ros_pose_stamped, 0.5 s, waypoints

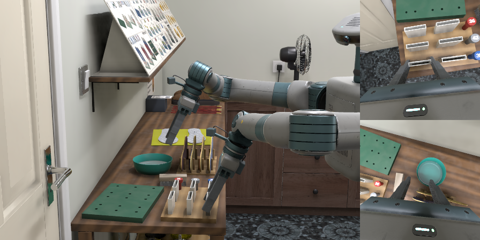R 634 -283 948, 42 -7 -91, -16 -99 0, 64. L 585 110 852, 40 -12 -91, -28 -96 0, 68. Base. Camera 931 1588 1446, -17 -96 -22, -98 18 -1
right_pose: {position: {x: 0.6339, y: -0.2827, z: 0.9482}, orientation: {x: 0.973, y: -0.078, z: 0.215, w: 0.017}}
right_gripper: {position: 0.0643}
left_pose: {position: {x: 0.5846, y: 0.1103, z: 0.8520}, orientation: {x: 0.966, y: -0.140, z: 0.214, w: 0.032}}
left_gripper: {position: 0.0677}
base: {forward: 0.0000, left: 0.0000, turn_left: 0.000}

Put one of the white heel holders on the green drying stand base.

right_pose: {position: {x: 0.6338, y: -0.2821, z: 0.9481}, orientation: {x: 0.973, y: -0.078, z: 0.215, w: 0.017}}
left_pose: {position: {x: 0.5944, y: 0.1086, z: 0.8920}, orientation: {x: 0.965, y: -0.144, z: 0.217, w: 0.035}}
left_gripper: {position: 0.0575}
base: {forward: -0.0002, left: 0.0003, turn_left: 0.001}
